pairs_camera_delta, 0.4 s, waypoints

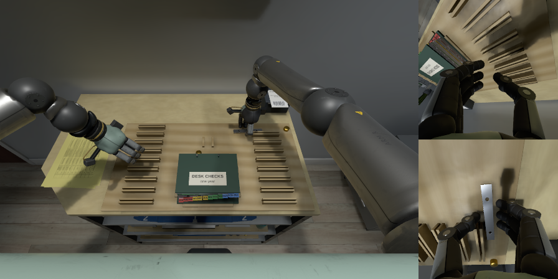R 166 -46 877, 0 57 82, -5 -82 57, 29, tips 0 -24 145, 23 23 147, 0 23 146, -23 23 147. L -257 42 672, 34 41 84, -75 -42 51, 17, tips 0 18 145, 23 -16 146, 0 -16 147, -23 -16 146. Base. Head 0 55. Camera 723, 0 -57 -82

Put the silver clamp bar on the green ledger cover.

R: position x=+8 y=+2 z=+3 grip=-1 thumb thumb_x=+0 thumb_y=+0 thumb_z=+0 index index_x=+0 index_y=+0 index_z=+0 middle middle_x=+0 middle_y=+0 middle_z=+0 ring ring_x=+0 ring_y=+0 ring_z=+0 | L: position x=+0 y=+0 z=+0 rotation rx=+0.1 ry=-0.1 rz=+0.0 grip=-1 thumb thumb_x=+0 thumb_y=+0 thumb_z=+0 index index_x=+0 index_y=+0 index_z=+0 middle middle_x=+0 middle_y=+0 middle_z=-1 ring ring_x=+0 ring_y=+0 ring_z=+0 | base forward=+0 left=+0 turn_left=+0.0
